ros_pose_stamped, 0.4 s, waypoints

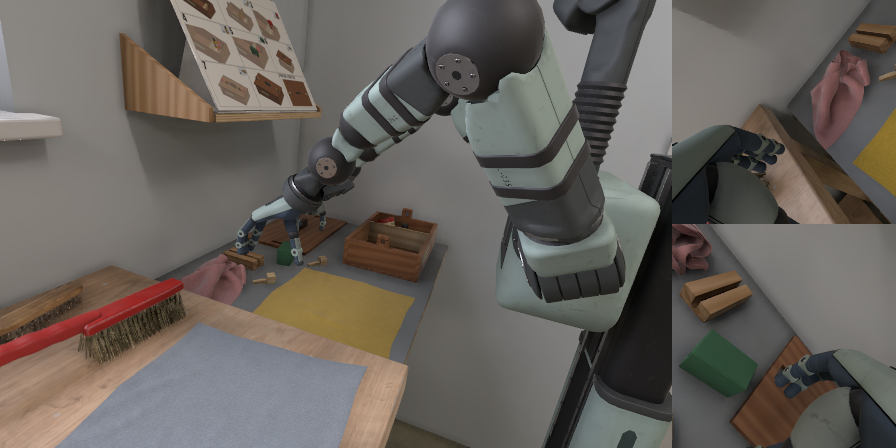R 612 -193 899, -5 0 -100, 100 -1 -5, 56, tips 12 5 104, 20 74 105, 6 73 105, -8 34 55. L 496 203 986, 0 0 -100, -100 0 0, 81, tips 13 10 103, 18 -89 104, 3 -89 105, -11 -90 102. Base. Camera 188 735 1259, 33 -89 -32, -92 -38 10
right_pose: {position: {x: 0.6115, y: -0.1926, z: 0.8986}, orientation: {x: -0.709, y: -0.705, z: 0.019, w: 0.017}}
right_gripper: {position: 0.0557}
right_thumb: {thumb_x: 0.0124, thumb_y: 0.0052, thumb_z: 0.1043}
right_index: {index_x: 0.0202, index_y: 0.0735, index_z: 0.1054}
right_middle: {middle_x: 0.0056, middle_y: 0.0733, middle_z: 0.1049}
right_ring: {ring_x: -0.0081, ring_y: 0.0338, ring_z: 0.0554}
left_pose: {position: {x: 0.4958, y: 0.2029, z: 0.9865}, orientation: {x: 0.707, y: -0.707, z: 0.000, w: 0.000}}
left_gripper: {position: 0.0806}
left_thumb: {thumb_x: 0.0126, thumb_y: 0.0103, thumb_z: 0.1033}
left_index: {index_x: 0.0177, index_y: -0.0890, index_z: 0.1043}
left_middle: {middle_x: 0.0034, middle_y: -0.0895, middle_z: 0.1053}
left_ring: {ring_x: -0.0106, ring_y: -0.0901, ring_z: 0.1021}
base: {forward: 0.0000, left: 0.0000, turn_left: 0.000}

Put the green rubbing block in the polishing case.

right_pose: {position: {x: 0.6525, y: -0.1395, z: 0.8771}, orientation: {x: -0.616, y: -0.786, z: 0.042, w: 0.024}}
right_gripper: {position: 0.0562}
right_thumb: {thumb_x: 0.0120, thumb_y: 0.0052, thumb_z: 0.1043}
right_index: {index_x: 0.0203, index_y: 0.0735, index_z: 0.1054}
right_middle: {middle_x: 0.0050, middle_y: 0.0740, middle_z: 0.1056}
right_ring: {ring_x: -0.0081, ring_y: 0.0340, ring_z: 0.0553}
left_pose: {position: {x: 0.4958, y: 0.2025, z: 0.9866}, orientation: {x: 0.707, y: -0.707, z: 0.000, w: 0.000}}
base: {forward: 0.0000, left: -0.0001, turn_left: -0.001}
